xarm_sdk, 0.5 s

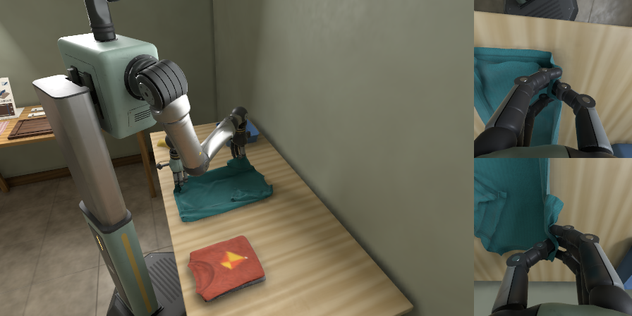R 526 -130 114, 1 1 -100, 38 92 1, 0, tips 0 -6 142, 23 5 145, 0 12 147, -23 4 145. L 236 -10 61, 1 1 -100, 47 88 1, 1, tips 0 4 145, 23 5 144, 0 -14 148, -23 4 144. Base. Camera -340 -878 897, 62 54 -57, 66 -75 0
right.set_servo_cartesian([525.8, -130.3, 113.7, 179.6, 0.2, 157.5])
right.set_gripper_position(0)
right.move_thumb(0.0, -5.8, 141.9)
right.move_index(23.0, 4.6, 144.7)
right.move_middle(0.0, 11.9, 146.6)
right.move_ring(-23.0, 3.8, 144.5)
left.set_servo_cartesian([236.4, -10.2, 61.4, 179.5, 0.1, 151.7])
left.set_gripper_position(4)
left.move_thumb(0.0, 4.5, 144.9)
left.move_index(23.0, 4.5, 143.6)
left.move_middle(0.0, -13.8, 147.7)
left.move_ring(-23.0, 4.1, 143.9)
base.move(0.0, 0.0, 0.0)

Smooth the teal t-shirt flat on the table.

right.set_servo_cartesian([499.3, -183.8, 111.6, 173.4, -0.5, 151.5])
right.move_thumb(0.0, -0.4, 139.4)
right.move_index(23.0, 3.7, 144.5)
right.move_middle(0.0, 2.9, 143.6)
right.move_ring(-23.0, 3.2, 144.4)
left.set_servo_cartesian([225.4, -31.2, 60.7, 173.3, -0.1, 151.8])
left.set_gripper_position(0)
left.move_thumb(0.0, -7.9, 137.8)
left.move_index(23.0, 4.3, 143.8)
left.move_middle(0.0, -1.4, 143.5)
left.move_ring(-23.0, 5.5, 143.5)
base.move(0.1, 0.1, 0.0)
